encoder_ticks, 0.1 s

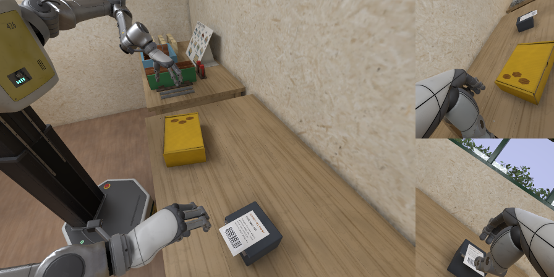R joints 16 68 -38 85 -3 15 69, 678 -439 172, 51 28 -81, 71 38 59, 34, tips 15 26 134, 25 76 135, 6 76 135, -11 76 131. L joints 56 81 -80 138 34 -51 68, 524 246 209, 0 0 -100, -92 39 0, 104, tips 9 10 133, 25 -113 135, 7 -112 135, -11 -113 132. Torso joints 824. Base. Camera 737 -632 614, -3 74 -67, 100 -1 -6
2235,2824,1613,3017,2010,2213,2828,34,15,26,134,25,76,135,6,76,135,-11,76,131,2681,2971,1142,3619,2430,1467,2822,104,9,10,133,25,-113,135,7,-112,135,-11,-113,132,824,0,0,2048

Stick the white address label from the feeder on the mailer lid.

2249,2733,1643,2882,2023,2287,2756,34,14,26,134,25,76,135,6,76,135,-11,77,131,2681,2971,1141,3618,2430,1467,2822,104,8,10,133,25,-113,135,7,-112,135,-11,-112,132,824,0,0,2048
